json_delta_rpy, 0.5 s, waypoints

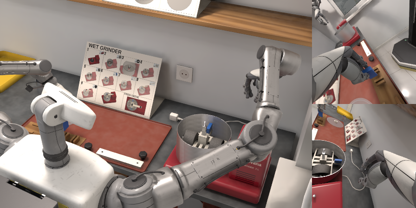R 775 -353 320, 0 0 -100, 53 85 0, 20, tips 16 33 134, 26 69 135, 7 69 135, -11 43 72. L 504 376 141, 0 0 -100, -8 100 0, 9, tips 16 -35 134, 26 -59 136, 7 -60 135, -11 -45 61. Base. Camera -511 -596 1197, 72 37 -59, 46 -89 1

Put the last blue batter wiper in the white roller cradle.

{"right": {"position": {"x": 0.5, "y": -0.3, "z": -0.6}, "thumb": {"thumb_x": 0.6, "thumb_y": 0.0, "thumb_z": 0.1}, "index": {"index_x": 0.0, "index_y": 0.7, "index_z": 0.0}, "middle": {"middle_x": -0.1, "middle_y": 0.3, "middle_z": 0.0}, "ring": {"ring_x": 0.0, "ring_y": 0.0, "ring_z": 0.1}}, "left": {"position": {"x": 20.0, "y": -120.2, "z": 55.5}, "rotation": {"roll": 0.0, "pitch": 0.4, "yaw": -0.8}, "grip": 0.00, "thumb": {"thumb_x": 1.7, "thumb_y": -19.5, "thumb_z": -6.6}, "index": {"index_x": -2.3, "index_y": 10.6, "index_z": -4.5}, "middle": {"middle_x": -0.6, "middle_y": 8.8, "middle_z": -4.2}, "ring": {"ring_x": 0.0, "ring_y": -1.0, "ring_z": -0.5}}}
